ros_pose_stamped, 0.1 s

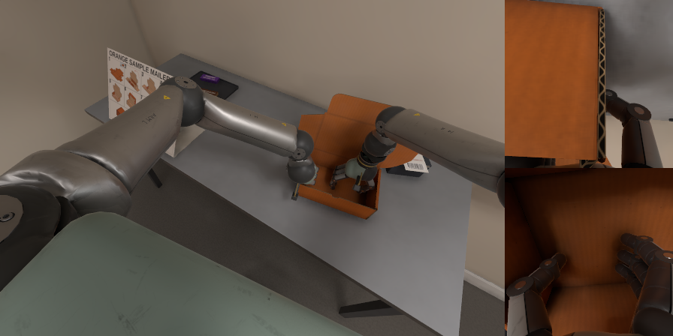R 623 -121 20, 0 1 -100, -1 100 1, 68, tips 0 -40 144, 23 48 146, 0 46 146, -23 44 146. L 607 49 30, 58 0 -82, -1 100 -1, 7, tips 0 10 141, 23 -17 144, 0 -15 145, -23 -13 145. Base. Head 24 54. Camera 115 32 692, 53 24 -81, 41 -91 0
right_pose: {position: {x: 0.6233, y: -0.1213, z: 0.0197}, orientation: {x: -0.006, y: 1.000, z: 0.004, w: 0.001}}
right_gripper: {position: 0.0682}
right_thumb: {thumb_x: 0.0000, thumb_y: -0.0401, thumb_z: 0.1443}
right_index: {index_x: 0.0230, index_y: 0.0483, index_z: 0.1462}
right_middle: {middle_x: 0.0000, middle_y: 0.0458, middle_z: 0.1460}
right_ring: {ring_x: -0.0230, ring_y: 0.0443, ring_z: 0.1461}
left_pose: {position: {x: 0.6067, y: 0.0488, z: 0.0304}, orientation: {x: -0.005, y: 0.953, z: -0.003, w: 0.302}}
left_gripper: {position: 0.0071}
left_thumb: {thumb_x: 0.0000, thumb_y: 0.0102, thumb_z: 0.1410}
left_index: {index_x: 0.0230, index_y: -0.0165, index_z: 0.1435}
left_middle: {middle_x: 0.0000, middle_y: -0.0146, middle_z: 0.1447}
left_ring: {ring_x: -0.0230, ring_y: -0.0132, ring_z: 0.1452}
base: {forward: 0.0000, left: 0.0000, turn_left: 0.000}
head: {pan: 0.420, tilt: 0.949}

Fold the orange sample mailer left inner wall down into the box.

right_pose: {position: {x: 0.6196, y: -0.1250, z: 0.0032}, orientation: {x: -0.002, y: 1.000, z: -0.002, w: -0.005}}
right_gripper: {position: 0.0713}
right_thumb: {thumb_x: 0.0000, thumb_y: -0.0436, thumb_z: 0.1452}
right_index: {index_x: 0.0230, index_y: 0.0468, index_z: 0.1469}
right_middle: {middle_x: 0.0000, middle_y: 0.0440, middle_z: 0.1468}
right_ring: {ring_x: -0.0230, ring_y: 0.0433, ring_z: 0.1469}
left_pose: {position: {x: 0.6064, y: 0.0469, z: 0.0196}, orientation: {x: -0.004, y: 0.955, z: -0.003, w: 0.296}}
left_gripper: {position: 0.0000}
left_thumb: {thumb_x: 0.0000, thumb_y: 0.0077, thumb_z: 0.1400}
left_index: {index_x: 0.0230, index_y: -0.0164, index_z: 0.1440}
left_middle: {middle_x: 0.0000, middle_y: -0.0136, middle_z: 0.1443}
left_ring: {ring_x: -0.0230, ring_y: -0.0117, ring_z: 0.1447}
base: {forward: 0.0000, left: -0.0001, turn_left: -0.001}
head: {pan: 0.418, tilt: 0.950}
